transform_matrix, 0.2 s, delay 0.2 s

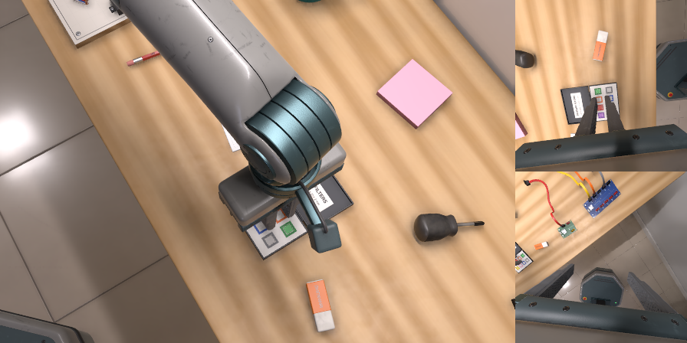R 595 94 1041, 0 0 -100, 0 -100 0, 128. L 527 469 852, 0 0 -100, -69 -72 0, 19. Camera 540 273 1561, -7 33 -94, 97 23 1
right matrix: 1.000 0.000 -0.003 0.595 0.000 -1.000 -0.001 0.094 -0.003 0.001 -1.000 1.041; gripper: 0.128
left matrix: 0.723 -0.691 0.004 0.527 -0.691 -0.723 -0.001 0.469 0.003 -0.002 -1.000 0.852; gripper: 0.019

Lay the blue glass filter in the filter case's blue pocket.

right matrix: 1.000 0.000 -0.001 0.595 0.000 -1.000 -0.001 0.095 -0.001 0.001 -1.000 1.041
left matrix: 0.750 -0.661 -0.004 0.488 -0.661 -0.750 0.001 0.575 -0.003 0.002 -1.000 0.862
